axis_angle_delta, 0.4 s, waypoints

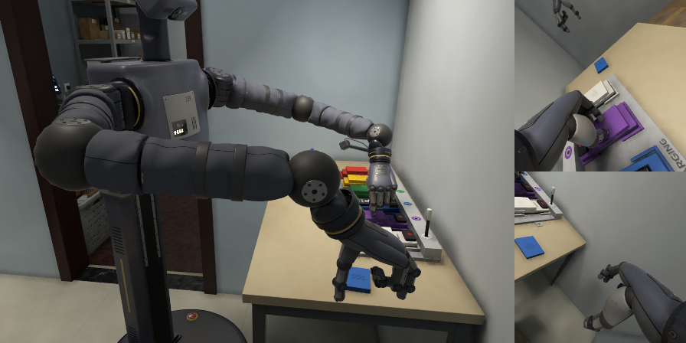R 668 -262 984, 0 -1 -100, 82 57 0, 79, tips 15 0 125, 24 93 126, 6 94 126, -10 40 66, -21 39 60. L 585 245 881, 1 0 -100, -30 95 0, 4, tips 15 -33 125, 15 -61 125, 6 -44 74, -10 -40 66, -21 -39 60. Base. Camera 730 -745 1346, -44 83 -34, 89 46 -1

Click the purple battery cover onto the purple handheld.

right position: 0.3 0.1 -0.2; rotation: -0.29 0.96 0.02 0.2; gripper: 8.0; index: 0.0 0.0 0.0; middle: 0.0 0.0 0.0; little: 0.0 0.0 0.0
left position: -0.1 0.2 -0.3; rotation: 0.47 0.86 -0.19 0.7; gripper: 4.0; thumb: -0.3 2.6 -0.1; index: -0.1 -2.9 -0.1; middle: 0.0 0.0 -0.1; ring: 0.0 0.0 -0.1; little: 0.0 0.0 0.0
base: 0.0 0.0 0.0
